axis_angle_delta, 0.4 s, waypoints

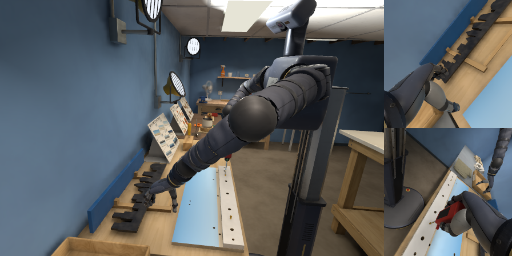R 237 -189 201, -1 -1 -100, 1 100 -1, 36, tips 15 20 124, 20 71 125, 4 71 125, -12 71 121, -28 67 109. L 521 239 124, 0 0 -100, -94 34 0, 84, tips 15 3 124, 21 -96 125, 4 -96 125, -13 -97 122, -28 -97 106. Base. Camera 375 884 614, 7 -96 -27, -100 -8 4

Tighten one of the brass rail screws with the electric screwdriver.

right position: -0.1 -0.2 -0.5; rotation: -0.82 0.56 -0.14 0.7; gripper: 2.1; thumb: 0.3 4.2 -1.6; index: 0.0 -2.4 -0.7; middle: 0.0 -1.0 -0.3; ring: 0.0 -0.5 -0.1; little: 0.0 0.0 0.0
left position: 0.0 -0.1 0.0; thumb: 0.0 0.1 0.0; index: 0.0 0.0 0.0; middle: 0.0 0.0 0.0; ring: 0.0 0.0 0.0; little: 0.0 0.1 0.0
base: 0.0 0.0 0.0
